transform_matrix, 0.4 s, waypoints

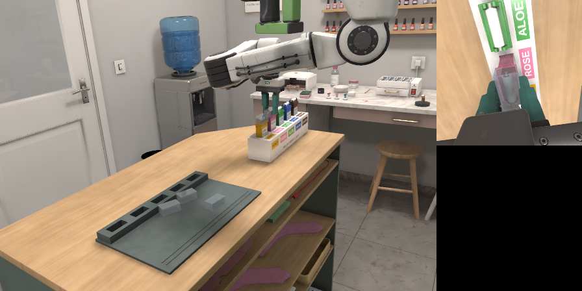R 769 -149 164, 0 0 -100, -95 -30 0, 28. Base. Camera -157 830 531, 74 -58 -35, -63 -77 -6
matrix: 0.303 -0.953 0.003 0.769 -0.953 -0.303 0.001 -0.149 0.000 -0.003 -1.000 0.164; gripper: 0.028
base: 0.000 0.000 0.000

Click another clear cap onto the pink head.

matrix: 0.302 -0.953 0.002 0.768 -0.953 -0.302 0.001 -0.149 0.000 -0.002 -1.000 0.159; gripper: 0.040
